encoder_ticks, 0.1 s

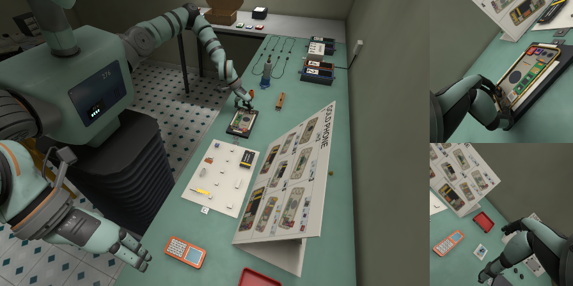R joints 144 108 -124 130 -119 73 -149, 437 -324 268, 0 0 -100, 100 0 0, 81, tips 13 -10 103, 18 89 104, 3 90 105. L joints 40 96 -62 117 53 -36 70, 448 399 18, 0 0 -100, -100 6 0, 13, tips 14 -21 91, 14 -57 92, 6 -36 57. Torso joints 218. Base. Camera 627 -355 629, -27 62 -74, 93 38 -2
3683,3276,641,3532,696,2877,357,81,13,-10,103,18,89,104,3,90,105,2505,3139,1343,3374,2646,1637,2843,13,14,-21,91,14,-57,92,6,-36,57,218,0,0,2048

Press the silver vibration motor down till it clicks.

3683,3276,641,3532,696,2877,357,81,13,-10,103,18,89,104,3,90,105,2505,3139,1343,3374,2646,1637,2843,13,14,-21,91,14,-58,92,6,-36,61,218,0,0,2048
